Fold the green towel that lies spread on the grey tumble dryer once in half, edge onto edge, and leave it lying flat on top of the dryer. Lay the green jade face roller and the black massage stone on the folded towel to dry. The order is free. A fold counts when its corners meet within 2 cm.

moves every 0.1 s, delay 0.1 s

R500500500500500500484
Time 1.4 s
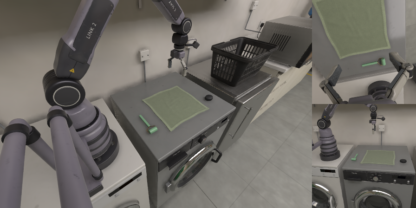C541 R526580402500600500558500419092

R499503500500498500500
R498507500500494500468
R496513499500489500500
R495517499500486500460
R494519499500483500460
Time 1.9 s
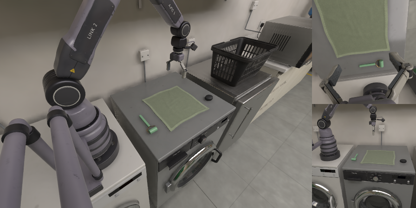C541 R525584402500600500567500426090

R493520499500482500460
R493522499500482500460
R493522499500482500500
R493521499500482500500
R493521499500481500500
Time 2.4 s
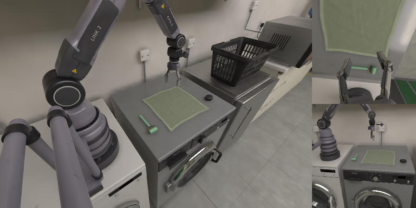C541 R521595402500600500587500451049

R494521498500481500500
R494522498500482500500
R493522499500482500500
R493521499500482500500
R493521499500482500500
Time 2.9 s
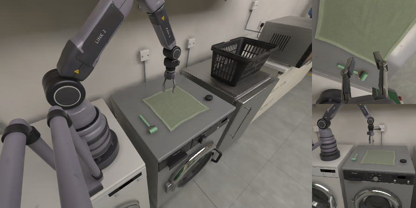C541 R518607401500600500599500486040

R493522499500482500500
R493521499500481500500
R494521499500481500500
R495518499500482500500
R495516499500482500500
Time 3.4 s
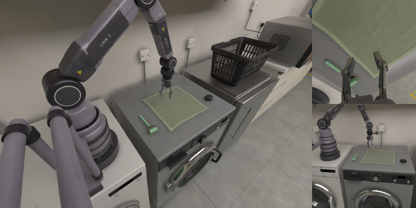C541 R514617401500600500599500516040

R495517499500482500500
R493523498500483500500
R493527498500483500500
R493528499500484500500
R494523499500486500500
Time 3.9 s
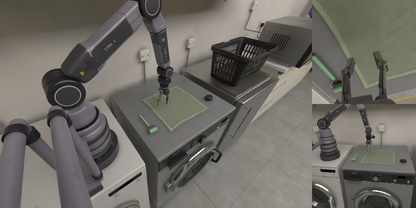C541 R511629400500600500589500547040

R496517499500490500500
R498509500500494500500
R499503500
hold
R500500500
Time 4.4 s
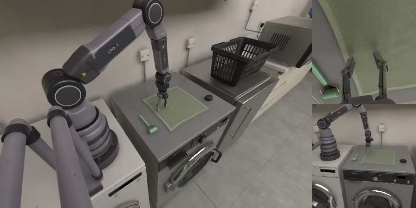C541 R510635400500600500582500558040

hold
R500501500
R501504500
R502506501
R502506501
R501505501
R501505501
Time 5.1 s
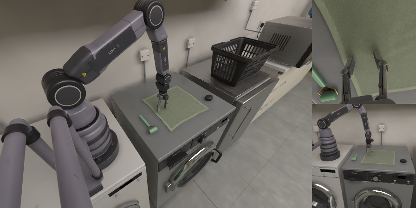C541 R510637400500600500582500557040

R501506500
R500506500
R500506500
R500500500
hold
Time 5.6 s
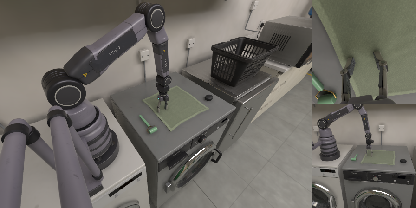C541 R511639400500600500582500557041

hold
hold
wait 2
R502501501
R504501503500500500490
R505500504
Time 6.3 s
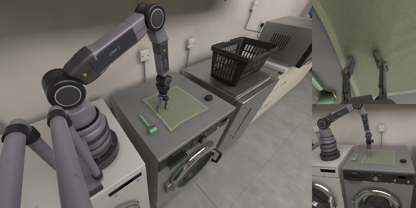C541 R511639400500600500582500557040

R505500504500500500490
R505500503500500500490
R505501503500500500490
R506501504500500500490
R505501503500500500490
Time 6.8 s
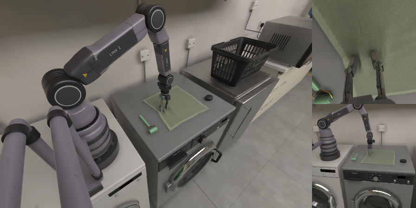C541 R514638402500600500582500557022

R503501502501500500490
R501501501500500500491
R500501500500500500494
R500502500500500500495
hold
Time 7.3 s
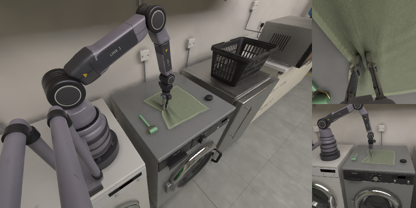C541 R515638403500600500582500557008

hold
hold
R503493502
R508484505
R514479508
R518480511
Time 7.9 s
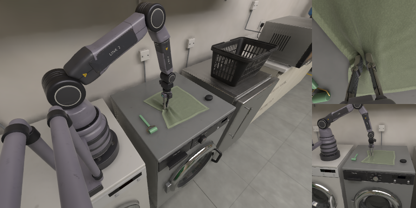C541 R517634404500600500582500557006

R524483516
R528486520
R531492521
R532497522
R532502522
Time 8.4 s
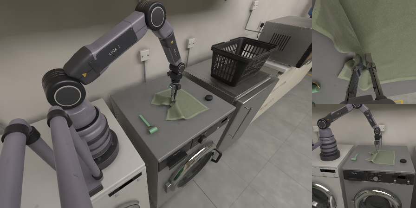C541 R529627413500600500582500557006

R531505521
R528510519
R524514517
R519515514
R515512510
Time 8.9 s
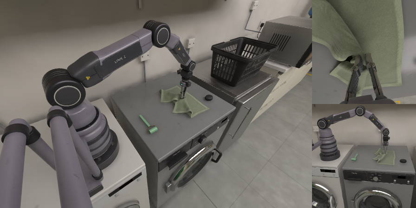C541 R545632424500600500582500557006

R509507505
R503503502
hold
hold
hold
R500499500500500500512
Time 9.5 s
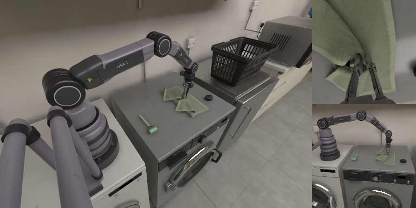C541 R548634426500600500582500557006

R500499500500500500528
R500496500
R500492500500500500522
R499486498
R497482494
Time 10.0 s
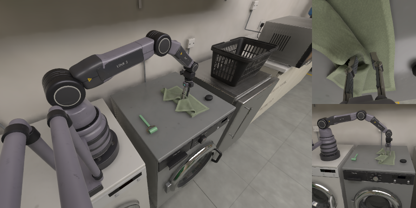C541 R548632426500600500582500557031

R492480487501502499500
R487481479501505498500
R482487470501509497500
R479495465502512496500
R478502464502512496500
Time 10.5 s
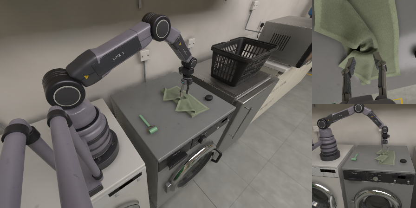C541 R542623416504600502587496549037

R479507468502511497500
R482514472501507498500
R485518477
R489518483
R493514488
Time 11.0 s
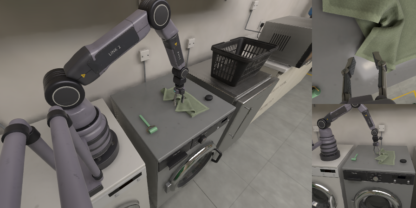C541 R533628402508600504592491538037

R497508494
hold
hold
hold
hold
R501502501
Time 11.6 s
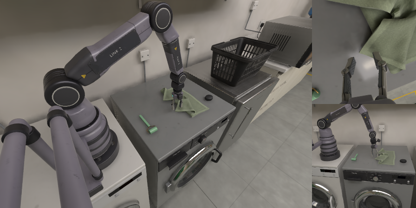C541 R531632399508600504592491538037

R501505501
R501506500
R501506500
R502506501
R502506501
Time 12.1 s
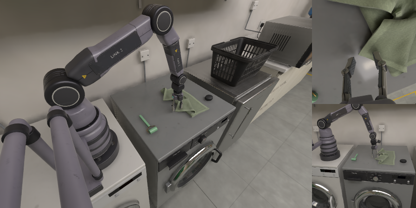C541 R532635399508600504592491538037

R502505501
R501505500
R500506500
R500506500
R500506500
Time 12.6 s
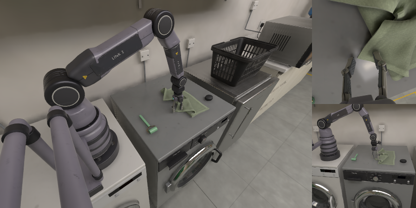C541 R533638399508600504592491538037

R500506500
R500506500
R500500500
hold
hold
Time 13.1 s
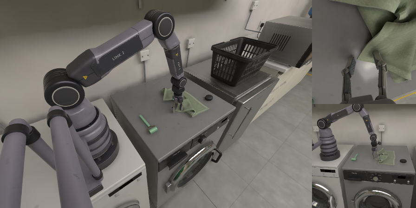C541 R533638399508600503592491538037

hold
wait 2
R502500501
R504500501499500500491
R505500502
R505500502500500500483
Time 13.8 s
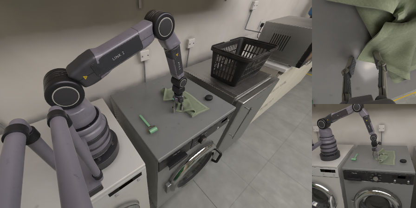C541 R534639399508600503592491538036

R505501502
R505501502500500501490
R505501502500500501490
R505501502500500500492
R503501501500500500495
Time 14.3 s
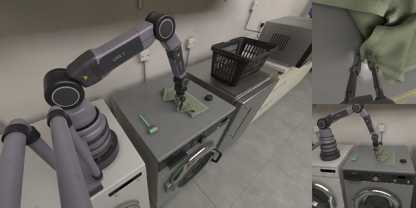C541 R537638401508600503592492538008

hold
hold
hold
hold
R500502500500500500490
hold
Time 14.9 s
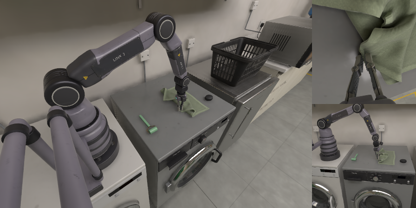C541 R537638401508600503592492538004

hold
hold
R501492500499501503500
R504483500498501505500
R507476501498502506500
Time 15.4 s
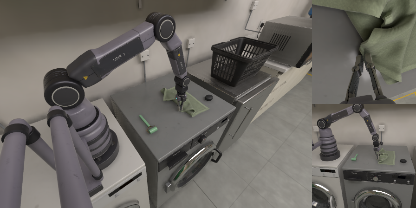C541 R537637401507600503592493537003

R509475501498503505500
R515471502499506503500
R520470502500509501500
R525474502500512500500
R529481503500513500500
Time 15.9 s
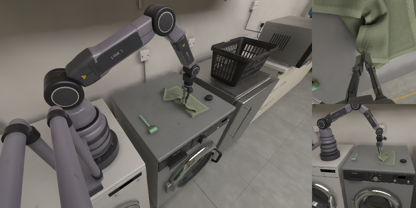C541 R544623402500600500596500529003

R532491503500515500500
R535499503500516500500
R533509503500515500500
R530516503500514500500
R526522502500512500500
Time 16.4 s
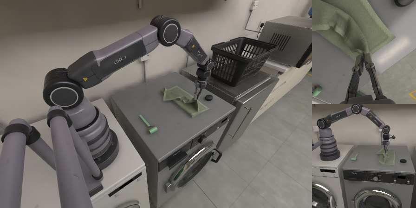C541 R560620404500600500600500504003

R523525502500511500500
R519524502500509499500
R514520501500507499500
R511517501501504499500
R508515501501503498500
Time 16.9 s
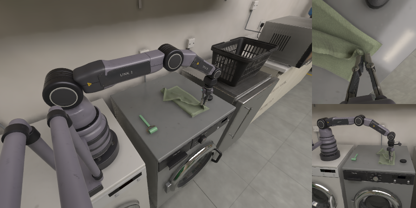C541 R571631405500600500599500486003

R504510501
hold
R500501500
hold
hold
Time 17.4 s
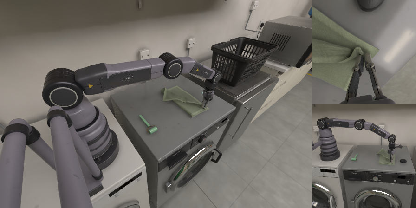C541 R574635405502600501599498483003

R503499499500500500515
R506498499501501499531
R510496498502501497500
R513494498502500495500
R516493497503500493500
R517494496503500492500
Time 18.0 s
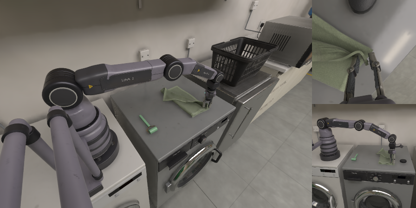C541 R577634404505600503598495482024

R515500496503500493500
R511506497503500494500
R506510499502500496500
R503510500501500497500
R501507500
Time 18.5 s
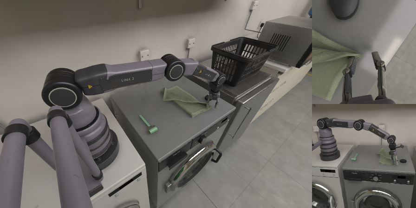C541 R584634403516598508597485482034

hold
hold
R500494500
R500488500500500500503
R497481501499500502500
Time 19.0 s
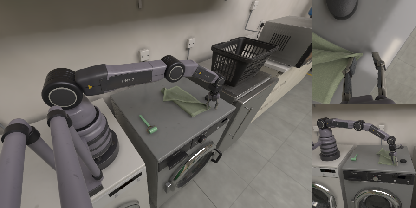C541 R584635403518598508597484482034

R493478502498499504500
R486477505498497505500
R479480507498495504500
R476487508498490502500
R475494508498485501500
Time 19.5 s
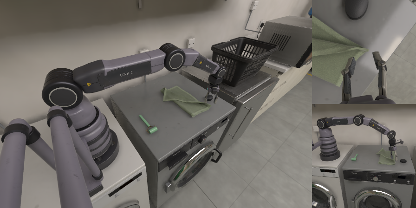C541 R577624405512599506599489488037

R471498509498483501500
R468499510499483500500
R466500511499483500500
R465500511499483500500
R465500512499483500500
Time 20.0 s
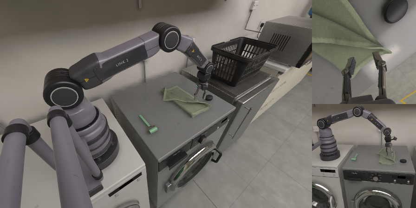C541 R563623409509599506598490515037

R465500511499483500500
R465500511498483500500
R465499511498483500500
R465500511499482500500
R465500512499482500500
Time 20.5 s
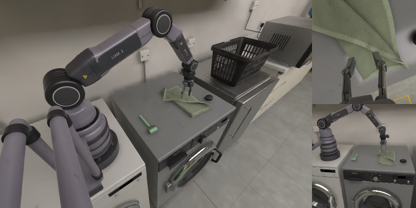C541 R544623415508600506589490545037

R466500511499483500500
R468500510499484500500
R472502509499485500500
R476505508499487500500
R476513508499492500500
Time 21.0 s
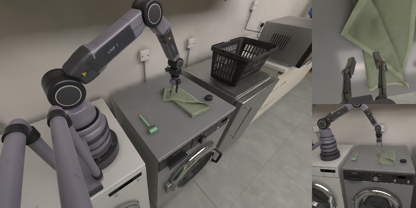C541 R527624420506600507571491570037

R475519508
R479519507
R485515504
R492509502
hold
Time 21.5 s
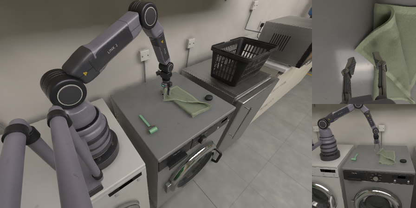C541 R516632424506600506566491575037

hold
hold
R500501500
R500503500
R500506500
R499506500
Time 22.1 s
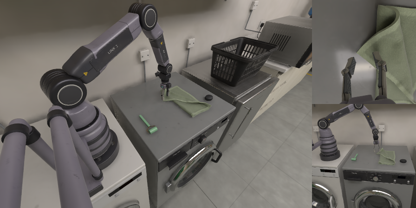C541 R516633424506600506566492574037

R499506500
R499506500500501500500
R499506500
R500506500
R500506500
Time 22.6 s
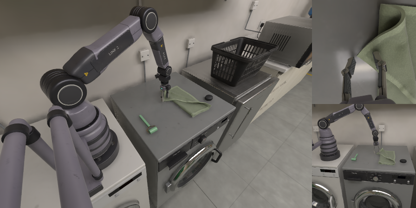C541 R515636424506600506567492574037

R500506500
R500506500
R500506500
R500506500
R500500500
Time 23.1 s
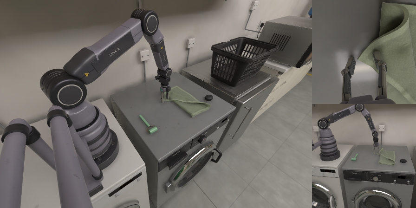C541 R515639424506600506567491574038

hold
hold
hold
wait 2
R501500502
R503500503500500500491
